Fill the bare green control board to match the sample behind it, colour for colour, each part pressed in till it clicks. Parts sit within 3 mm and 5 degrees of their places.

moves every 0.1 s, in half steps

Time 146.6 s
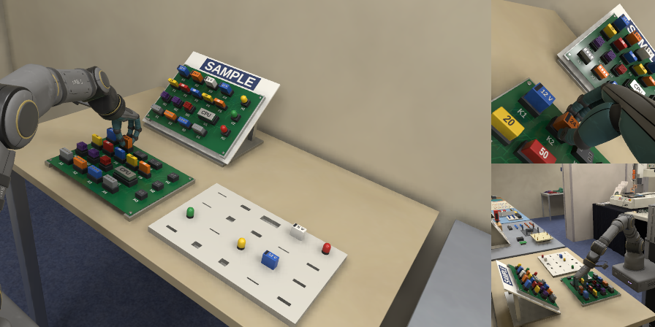C531 R444637487501600502557498582010t513528604i520550605m505550605e423574387

R502496498
R502494500
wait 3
R502498498t501515495i499493497m500493497
R502500498t500505499i500498499m500498499
Rt500499500i500501500m500501500
R502498500t500499500i500501500
R502484500t500498500i500502500m500502500
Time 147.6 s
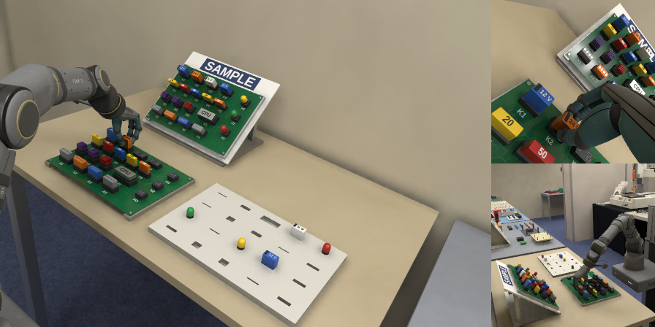C531 R444636487501600501557498582013t513526605i520552606m506552606e423574386

R506470496t500498500i500502500m500502500
R526460479t500495500i500505500m500506500
R551460457t500490500i500510500m500510500
R580468434
R598476418
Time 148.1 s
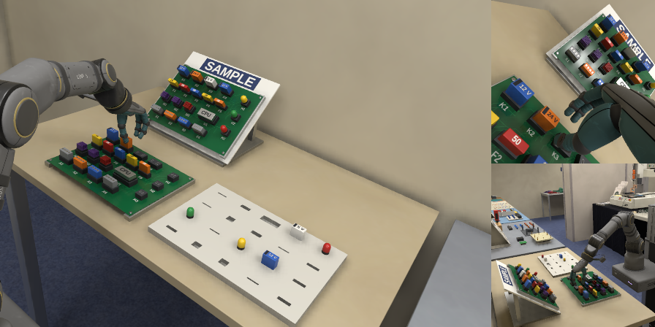C531 R448631483501600501557498582028t513519605i520559605m506559606e425570381

R610484410
R614490409498502500500
R618494409
R618498409
R620500411
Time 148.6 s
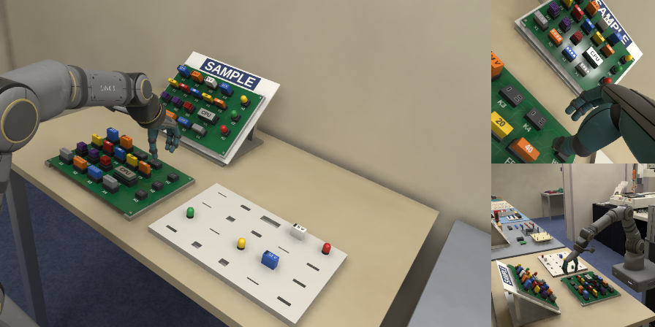C531 R472628464501600501558498582035t513515605i520563605m506563606e430564369

R622500413
R624500415
R624502417
R626502419498502502500
R626504423
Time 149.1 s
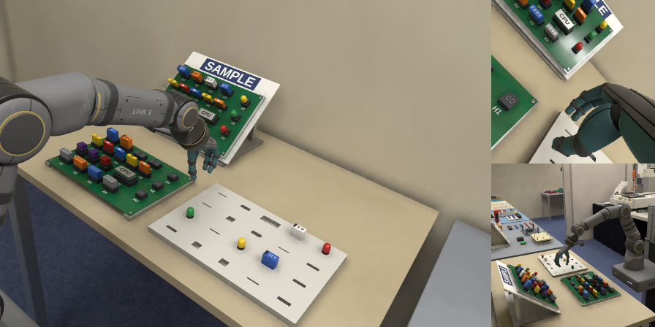C531 R496628447501600501558499581035t513515605i520563605m506563606e437563363

R628506425
R630506427
R632506427
R632508429
R632510431
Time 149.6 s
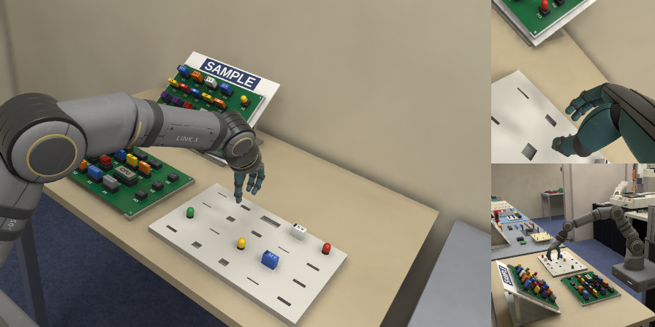C531 R522630432500600500558500581035t513515605i520563605m506563606e449567362

R630512433500502500500
R621514441
R607514446
R581514460
R555514471
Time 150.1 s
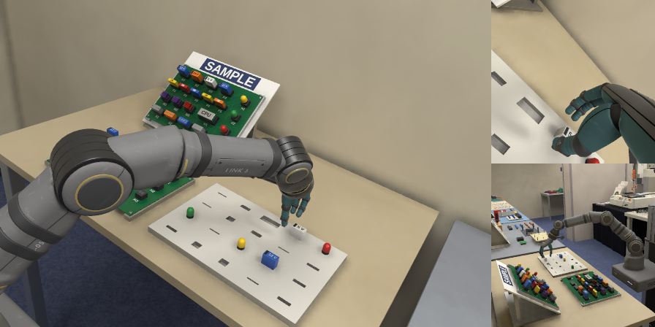C531 R545632421499600500559501581035t513515605i520563605m506563606e463577362

R530510485
hold
hold
hold
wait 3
R500500504
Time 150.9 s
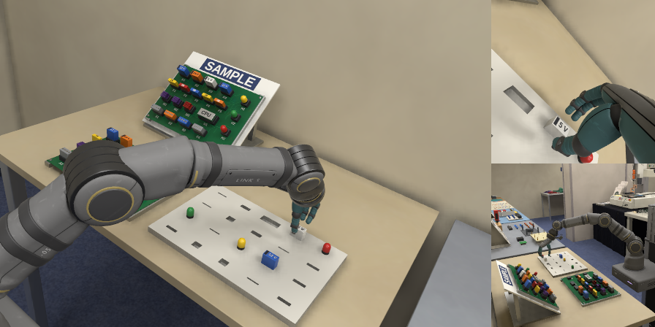C531 R549634419500600500559500581035t513515605i520563605m506563606e466580361

hold
hold
hold
hold
R500514502t500507500i500495500m500494500
R500528502
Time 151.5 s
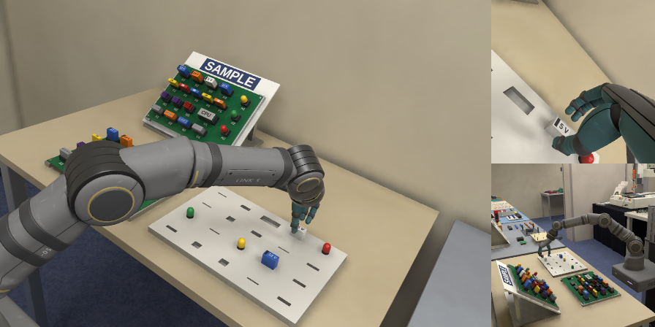C531 R549634419500600500559500581033t513516605i520562605m506562606e466580362

R500534502t500507500i500494500m500494500
R500530500t500506500i500494500m500494500
R500518500t500505500i500494500m500494500
Rt500505500i500494500m500494500
R500504500t500506500i500494500m500494500
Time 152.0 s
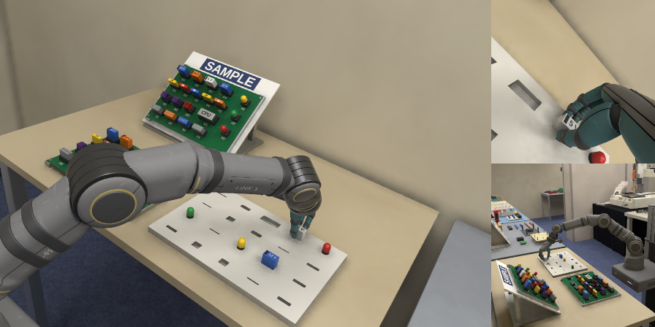C531 R549639419500600500559500581013t513526605i520552606m506551606e467581362

Rt500506500i500494500m500498500
Rt500504498i499498499m500497498
R500500500t501512496i499495498m499494497
R500490500t502518492i498492496m499490495
R496476502t502520492i498490496m499490495
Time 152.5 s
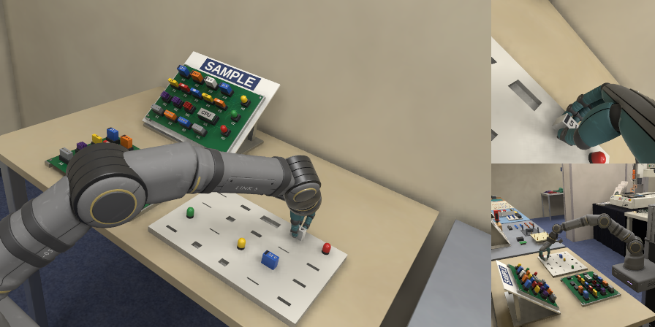C531 R549639420500600500559500581010t513528604i520551605m505550605e467581362

R476462513m499489495
R449454531
R419456552
R396462566
R380472575500500498500
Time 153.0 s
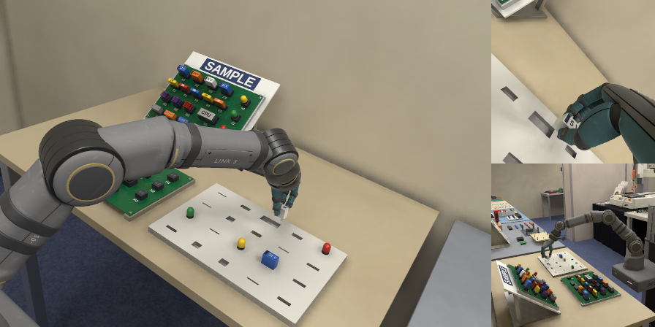C531 R536631428500600500559500581010t513528604i520550605m505550605e459574363

R374478577
R372484579
R370488579
R370492581
R370492579502502500500
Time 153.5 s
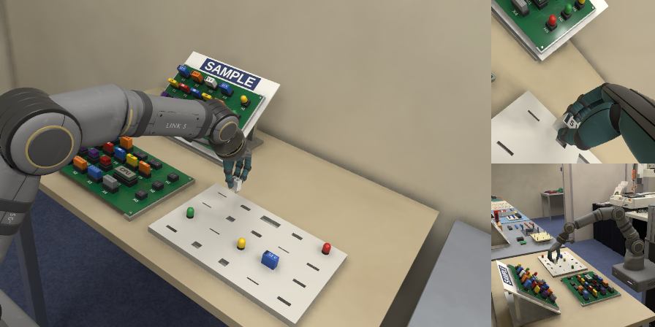C531 R513628442501600500559499581010t513528604i520550605m505550605e445566365

R372494581
R372496581
R372500581
R372502579
R370504579
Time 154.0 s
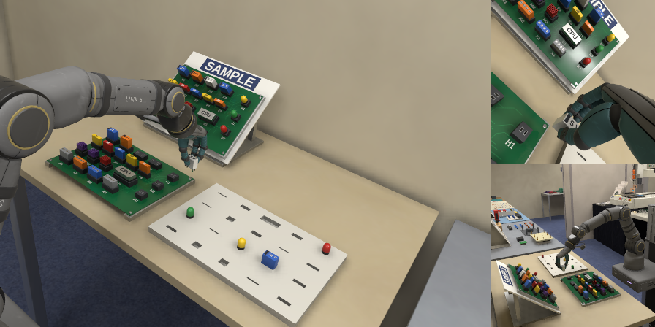C531 R485628460501600501560499580010t513528604i520550605m505550605e435564369

R370506579
R370508581
R374512579t501519493m500490496
R388518569502500500500
R409522558
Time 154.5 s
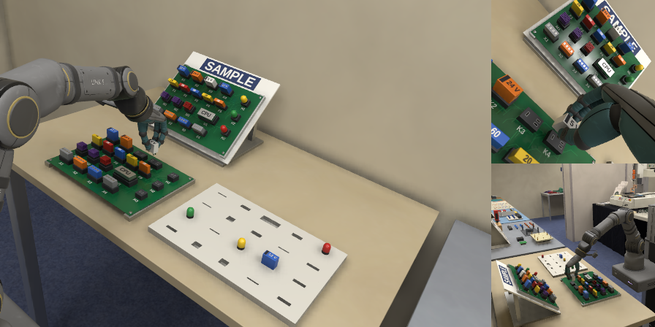C531 R460631476501600501560499580010t513528604i520550605m506550606e427567377

R439522539502502500500
R466520521
hold
R496506502
hold
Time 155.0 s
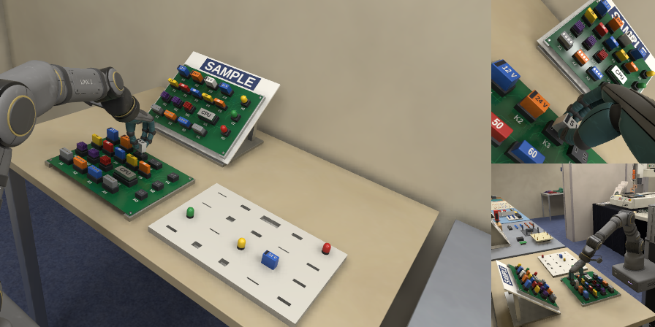C531 R454634479501600502561498579010t513528604i520550605m506550606e424570381

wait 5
R504498498
hold
hold
hold
hold
R500500498498496498500
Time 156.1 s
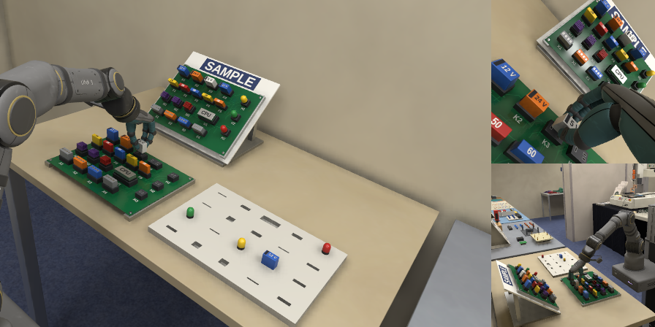C531 R454634479501600502561498579010t513528604i520550605m506550606e424570381

R500500498498492496500
R500504498498492496500
R500508498500494496500
R500514500
R500520500
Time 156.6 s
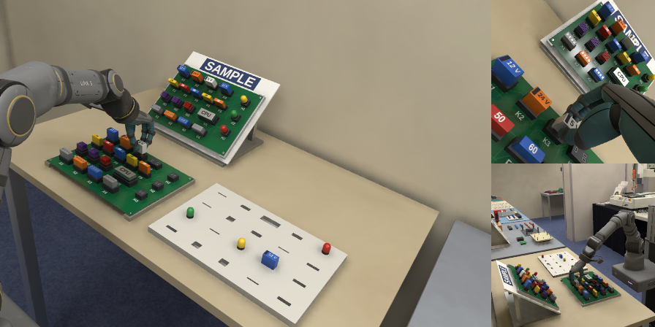C531 R454634479504600501557497582010t513528604i520550605m506550606e424569381

R502524500
R502528498
R504526498
R504522498
R504510498
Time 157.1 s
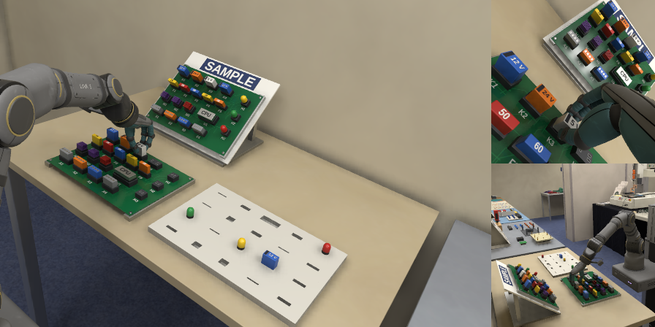C531 R454636479504600502557496582010t513528604i520550605m506550605e424570382

R502496498
R502494498
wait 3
R502498500t501514495i499493498m499492496
R502500500t500505499i500498500m500497499
Rt500499500i500501500m500501500
R502498498t500499500i500501500m500501500
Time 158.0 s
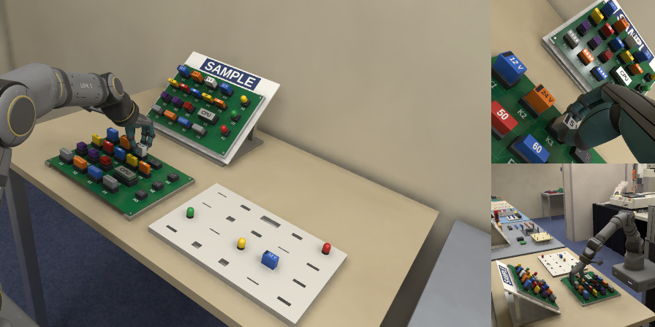C531 R454636479504600501557497582013t513526605i520552606m506551606e424570381

R502486498t500499500i500502500m500502500
R506470496t500498500i500502500m500502500
R524460479500500502500t500495500i500505500m500507500
R551458457t500489499i500511499m500511499
R578468432t500491500i500509500
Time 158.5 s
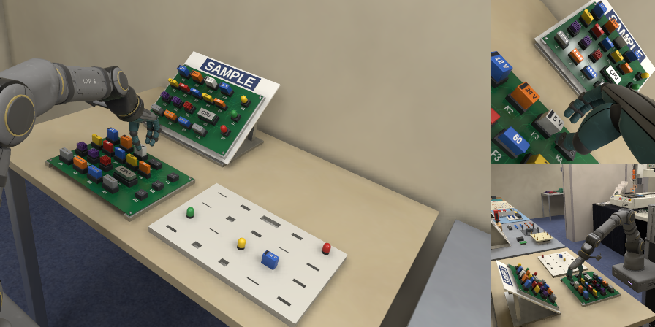C531 R459631475503600501557497582028t513519604i520559605m506560606e425568378

R596476416m499505499
R606486406500502502500t500498500
R610492400
R610496398
R610498398
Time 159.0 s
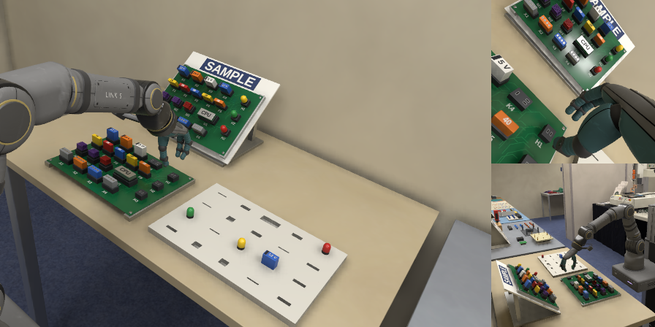C531 R479628457503600501558497582035t512516604i520563606m505563605e430562367

R608500396498500502500
R606500394
R604502392
R604504392
R603504390498502502500
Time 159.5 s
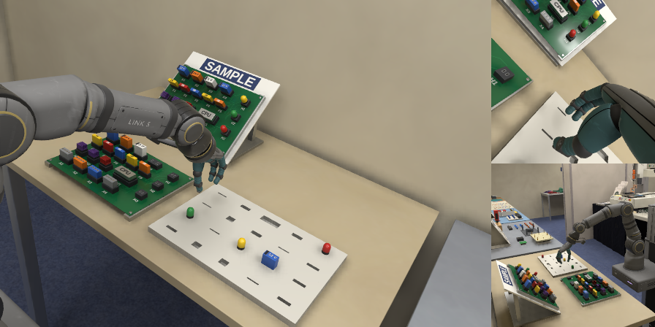C531 R500629436502600501558498582035t512516604i520563606m505563605e434560359

R601506390
R599508388
R597510388
R595510386
R593510386
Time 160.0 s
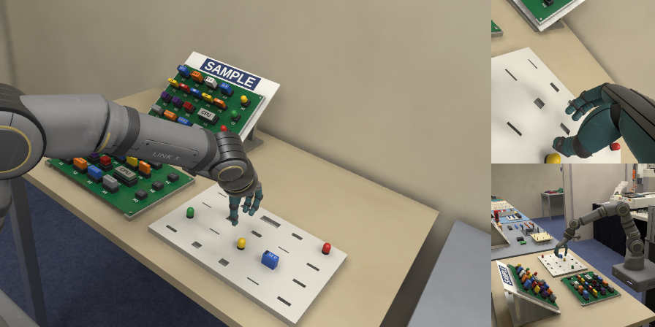C531 R519630413501600500558499581035t512516604i520563606m505563605e439561355

R586514394500502502500
R576516406
R556516429
R539514453
R521510474
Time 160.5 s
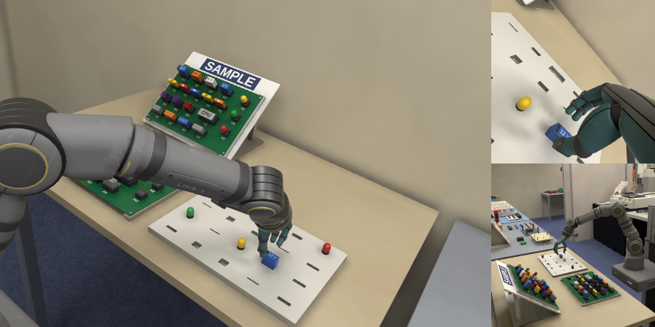C531 R532633398500600500559500581035t512516604i520563606m505563605e447564352

R510506488
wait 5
R500500502
hold
hold
R500516502t500505500i500494500m500495500
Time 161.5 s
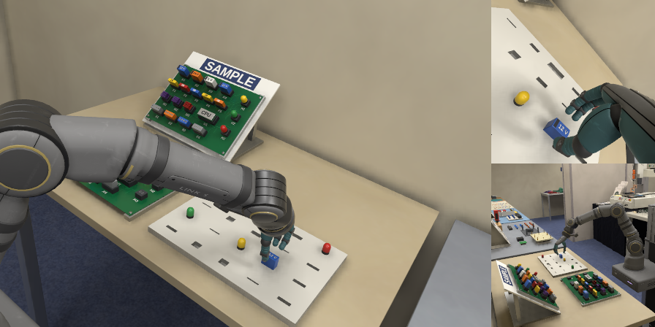C531 R532634397500600500559500581035t512516604i520563606m505563605e448564352

R500528502
R500536502t500505500i500494500
R500530502t500504500i500494500m500495500
R500520500t500504500i500494500
Ri500494500m500495500
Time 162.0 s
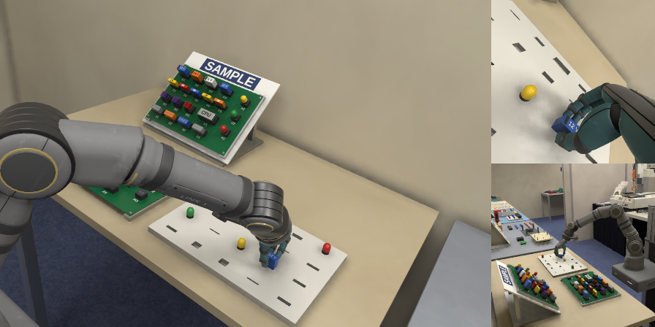C531 R532639397500600500559500581019t513523604i520553606m505555605e449565353

Rt500504500i500494500m500495500
R500502500t500504500i500494500m500495500
Rt500504500i500493499m500495500
R500498500t500499500i500499499m500495500
R500490500t501504499i499496498m500499499
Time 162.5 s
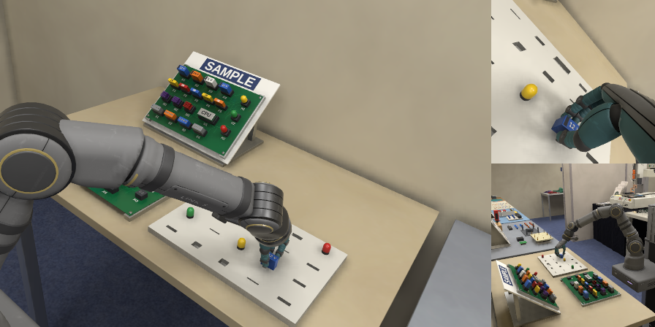C531 R532639397500600500559500581013t512524605i521548606m505550606e449565352

R498478502t501512497i498493498m500497498
R486462516t502520494i498490497m500494497
R469450533t502520493i498489496m500493496
R447450559t503520493i498488496m499491496
R428456578
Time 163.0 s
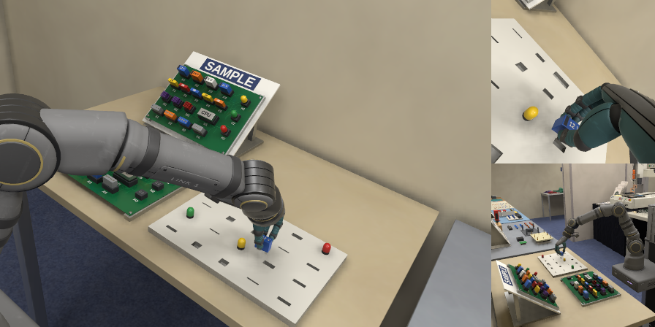C531 R527632403500600500559500581010t512526604i521547606m505550605e445563353

R416466594
R410474600
R408482602
R406486602502500500500
R406490604
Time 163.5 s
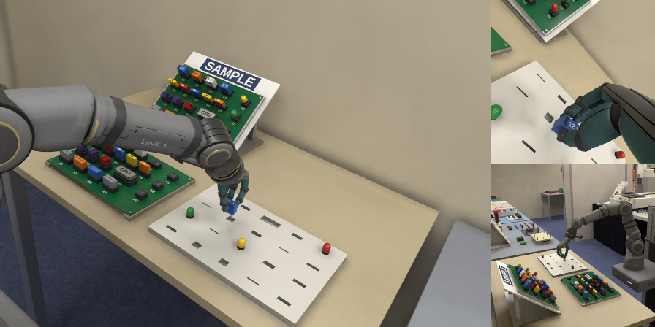C531 R509627423500600500559500581010t512526605i522547606m505549605e436560354

R406492604
R406496604
R408498604
R406502602502502498500
R406504602
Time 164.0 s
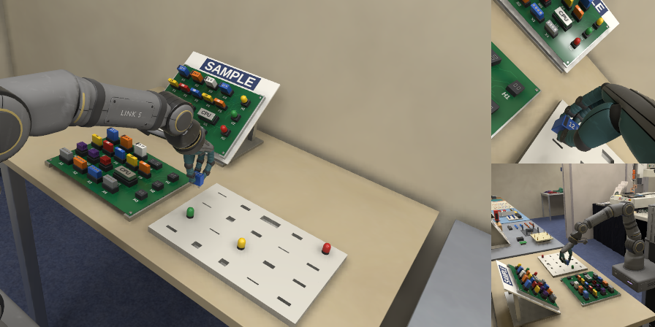C531 R490627443501600500559499580010t512526605i522547606m505549605e432560359

R406504602
R408506604t504520493i496488495
R408512602
R408518600
R418522588
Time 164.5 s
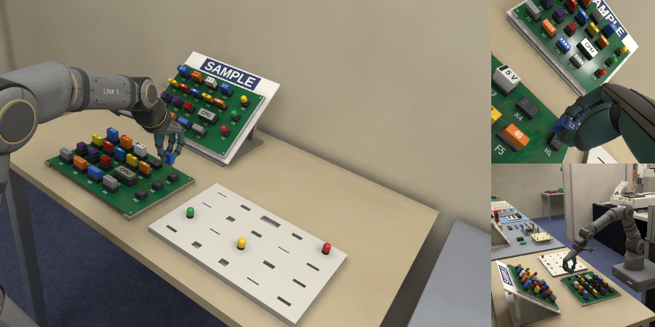C531 R472629464501600501560499580010t512526605i521547606m505549605e430563369

R432526572
R457524547
R477522525
R492514510
R498508504502500500500
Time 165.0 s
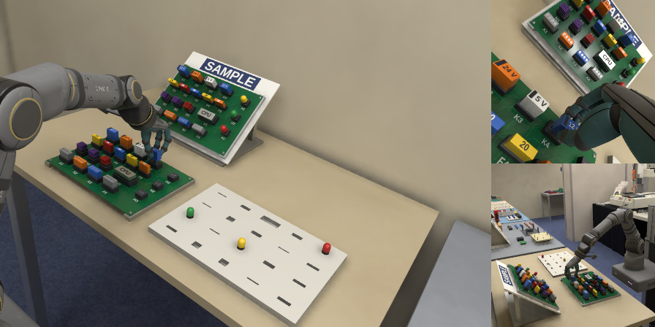C531 R465634472501600501560498580010t512526605i521547606m505549605e429567376

R500502500
hold
hold
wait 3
R502498498m500493497
hold
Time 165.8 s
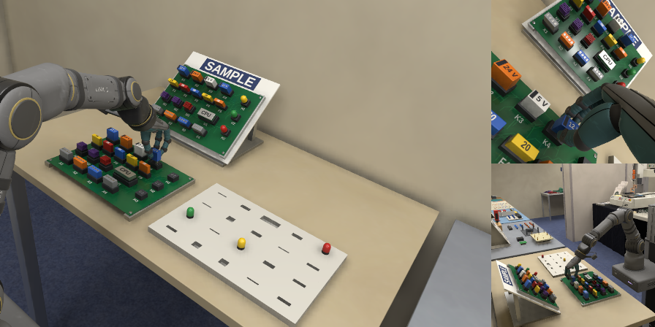C531 R465634472501600502560498580010t512526605i521547606m505549605e429567376

hold
R504500500500510504500
R506500500500518508500
R506500502500518508500
R504502500
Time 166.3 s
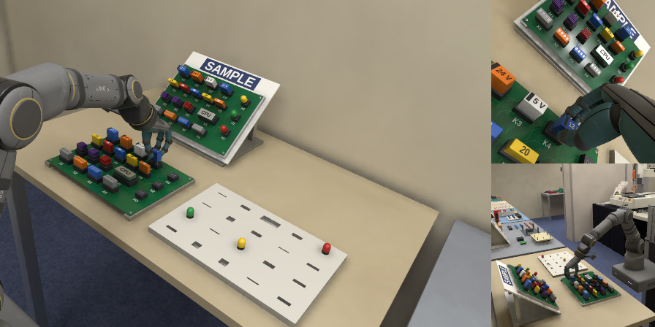C531 R465634472498600502566500575010t512526605i521547606m505549605e428567377

R502504500
R502506500
R502512500
R502518498
R502524498
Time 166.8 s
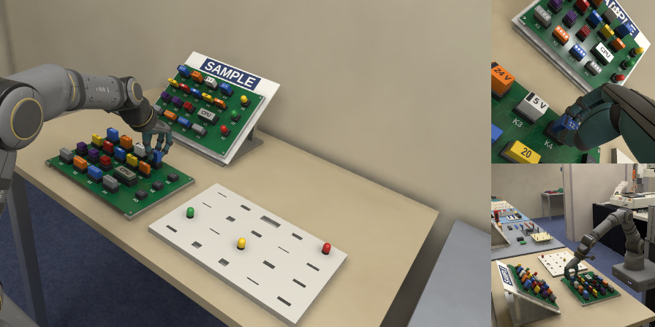C531 R465635472498600502567500574010t513526605i521547606m505549605e428567377

R502528498
hold
hold
R502510498
R502496498
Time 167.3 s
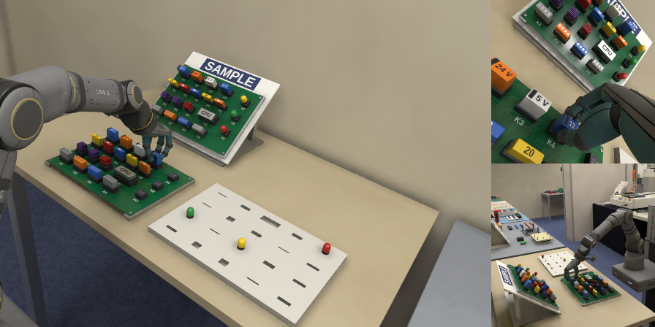C531 R465637472498600502567500574010t513526605i521547606m505549605e428568378

R500494498
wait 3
R502498498t502516495i497490496m500494498
R502500498t501505499i499497499m500498499
Rt500499500i500501500m500501500
R502498500t500499500
R502484500t500498500i500502500m500502500
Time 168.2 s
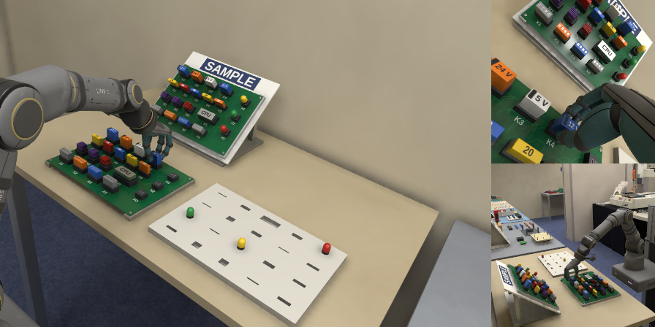C531 R465636472498600502567500574014t513524605i521549606m505551606e428568378

R506470496t500498500i500502500m500502500
R528458481t500495499i500507499m500505499
R557458463500498500500t500490500i500513499m500510500
R589466444i499513499m500511500
R610478430500496500500t500495500
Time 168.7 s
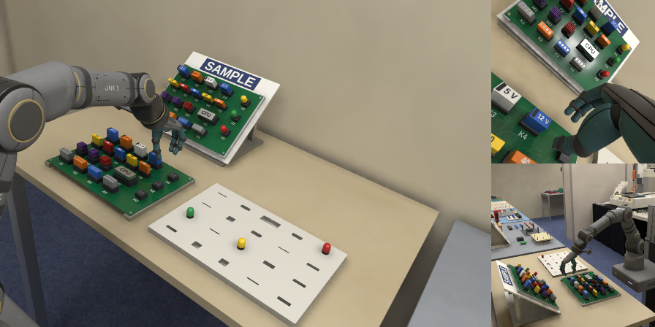C531 R474629466498600502566500575035t513515605i520562605m505562605e430566374

R622486423t500499500i500503500
R626492419500496500500m500501500
R628496417498496498500
R628498417
R630500417500496498500
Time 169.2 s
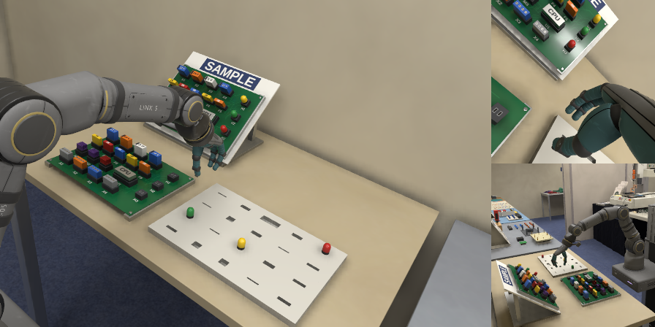C531 R496628452498600501564500577037t513515605i520564605m505564605e438564367

R628500419
R630502417500496498500
R628504419
R628506417498496498500
R628506419
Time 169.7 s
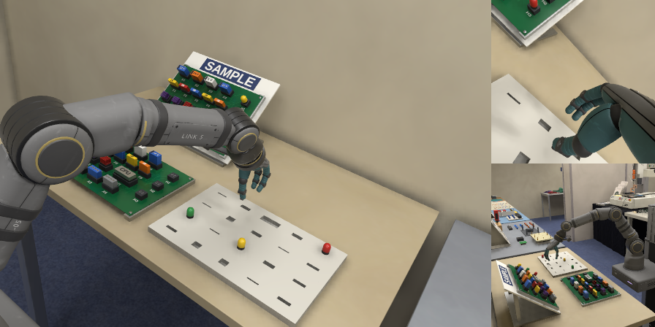C531 R524629434499600500562500578037t513515605i520564605m505564605e449568364

R628508417
R628508417500496500500
R626510417500496498500
R626512419500496498500
R616514425
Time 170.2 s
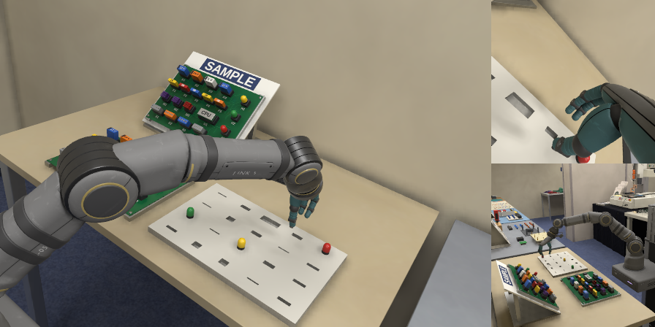C531 R549631417499600500560500580037t513515605i520564605m505564605e464578361

R602516434500498498500
R575516452500498498500
R553514467
R528510481
hold
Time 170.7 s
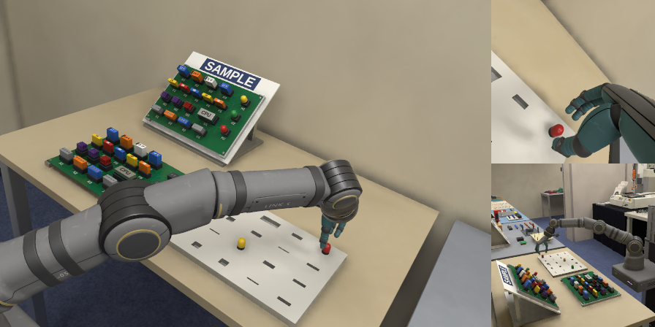C531 R562633409500600500559500581037t513515605i520564605m505564605e475593360

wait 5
R500500502
hold
hold
hold
R500514502t500504500i500497500m500497500
R500528504t500506500i500494500m500495500
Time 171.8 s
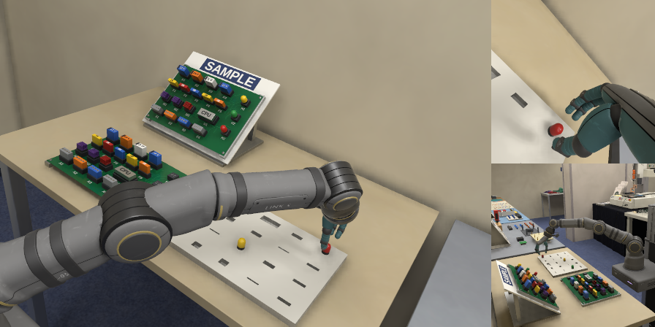C531 R562634409500600500559500581036t513515605i520563605m505563605e476593360

R500536502m500495500
R498532502t500505500i500494500m500495500
R498520500t500505500i500494500m500495500
R500510500t500505500i500494500m500495500
Rt500505500i499494500m500495500
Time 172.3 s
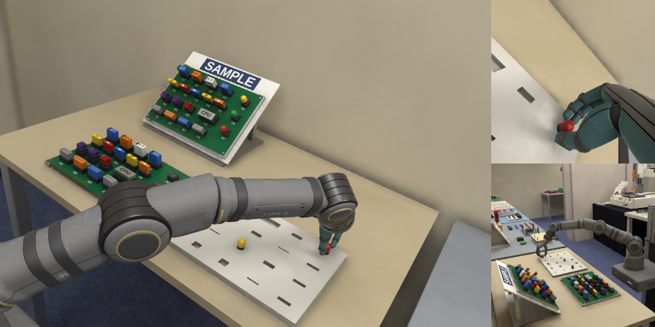C531 R562640410500600500559500581019t513523605i521554606m505555605e476593359

Rt500505500i499494500m500495500
Rt500505500i500494500m500495500
Rt500506500i500494500m500494500
Rt500503499i500498499m500499499
R500498500t501510497i499496498m500496498
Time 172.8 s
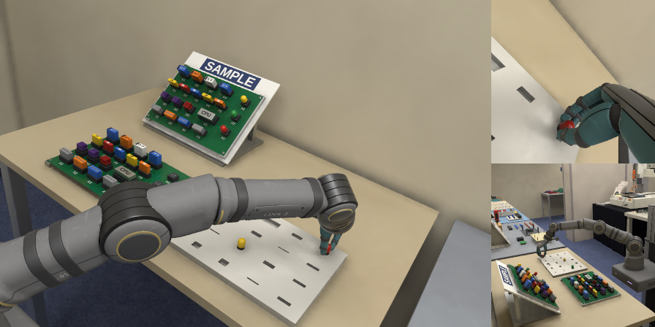C531 R562640409500600500559500581010t513527606i521548606m505550606e476593359

R500490500t502517493i498493496m500493496
R496476502t502521492i498490496m499491496
R476462511t502519492m499491495
R451454525m499490495
R421456540t502518493m500489495
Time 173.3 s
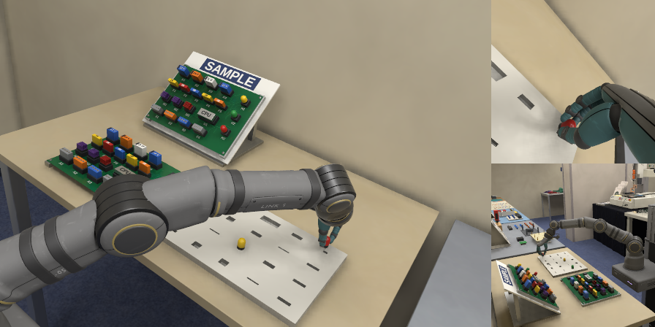C531 R561636410500600500559500580007t513530604i521547605m505551605e473589359

R397462552
R381472555
R371478557
R369484555500498500500
R367486553
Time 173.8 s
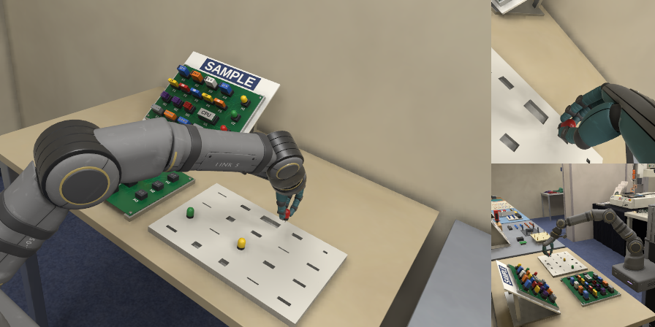C531 R537629422501600500559499581007t513530604i521547605m505551605e457571359

R365490551
R365492547502500500500
R363496543
R363498537
R361498533
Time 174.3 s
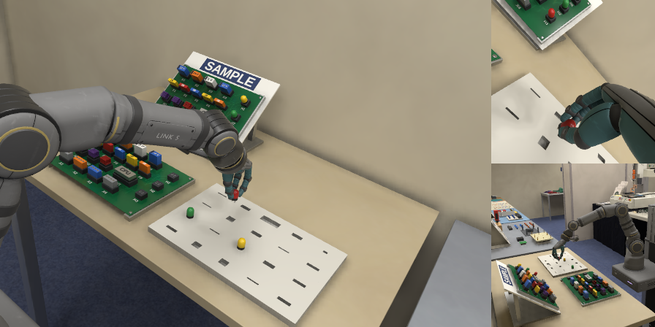C531 R510628431502600501559498581007t513530604i521547605m505551605e440562357

R359500529
R359502527
R359506523502500500500
R359508521
R362512517
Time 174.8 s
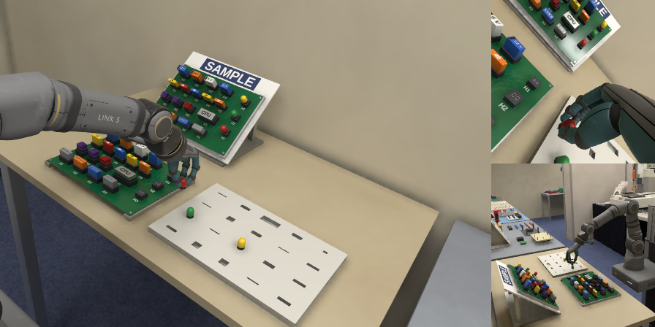C531 R482629437502600502559497581007t513530604i521547605m505551605e426558351

R376518513
R400522510
R434524506
R464520505
R484514502
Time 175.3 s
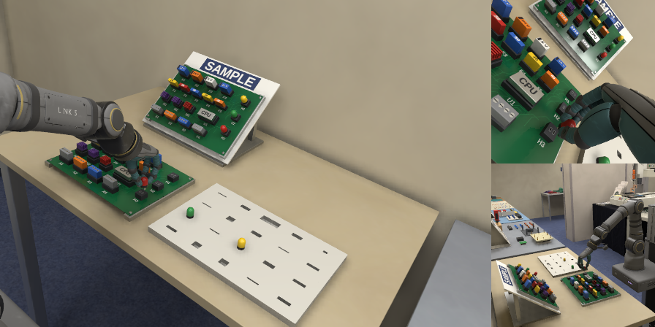C531 R464632439502600502559497581007t513530604i521547605m505551605e421557348

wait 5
R504500500
hold
hold
R504500500
hold
hold
